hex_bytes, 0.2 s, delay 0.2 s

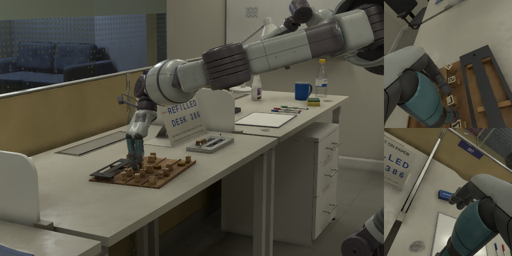R 331 268 2579, 0 100 0, -81 0 59, 119, tips 21 -14 152, 30 130 154, 6 130 155. L -179 514 1924, 0 100 0, 12 0 99, 15, tips 22 -33 153, 23 -83 155, 9 -54 93. Base. Camera 555, 0 20 98, 100 0 0

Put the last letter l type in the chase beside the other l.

800800800800800800000800800800800800800800800800800800800800800800DF8800800800800800800800800800800800800
